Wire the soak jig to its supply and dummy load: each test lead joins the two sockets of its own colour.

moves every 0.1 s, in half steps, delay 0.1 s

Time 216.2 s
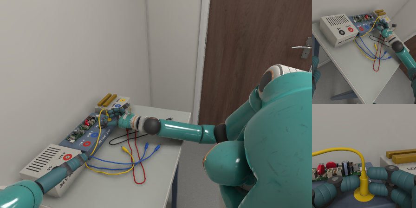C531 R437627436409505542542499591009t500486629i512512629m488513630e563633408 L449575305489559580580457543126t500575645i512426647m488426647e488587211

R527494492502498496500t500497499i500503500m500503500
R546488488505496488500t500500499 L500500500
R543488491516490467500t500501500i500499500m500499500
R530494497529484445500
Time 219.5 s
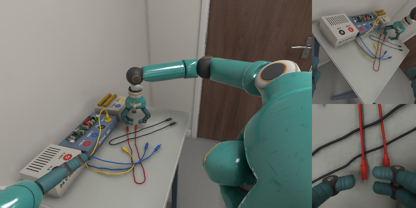C531 R469638433492600500401492491021t500480630i512519630m488519630e547576446 L449575305489559580580457543126t500575645i512426647m488426647e488587211

R499526499
R497516500
R500512500
R500506500
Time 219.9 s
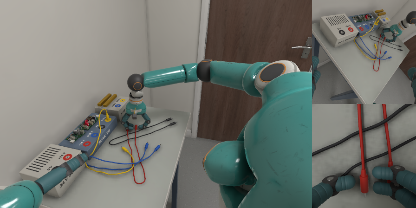C531 R469644432491600500401491491021t500480630i512519630m488519630e547579446 L449575305489559580580457543126t500575645i512426647m488426647e488587211

hold
hold
Rt500504500i500495500m500495500
hold
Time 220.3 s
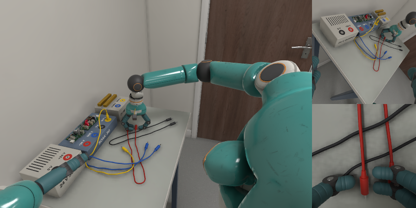C531 R469645432491600500401491491021t500480630i512519630m488519630e547579446 L449575305489559580580457543126t500575645i512426647m488426647e488587211

Rt500504500m500495500
Rt500504500i500495500m500495500
Ri500496500m500495500
Rt500503500i500496500m500495500
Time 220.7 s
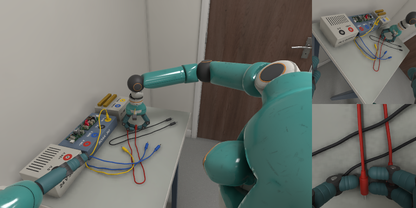C531 R469645432491600500401491491010t500485630i512513630m488513631e547579446 L449575305489559580580457543126t500575645i512426647m488426647e488587211

Rt500504499i500495500m500495500
Rt500500499m500501500
Ri500495501m500501500
Rt500500499i500501500m500499499
